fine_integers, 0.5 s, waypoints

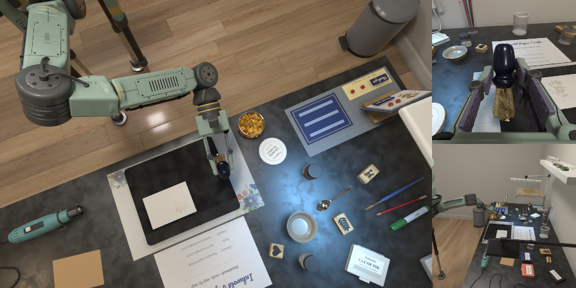R 831 118 131, 88 -33 -33, -36 -93 -1, 33. Base. Camera 926 38 886, -20 13 -97, 57 82 -1
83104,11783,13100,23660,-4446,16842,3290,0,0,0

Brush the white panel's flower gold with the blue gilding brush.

86252,-331,11071,23020,-6249,15563,2200,1,-2,0
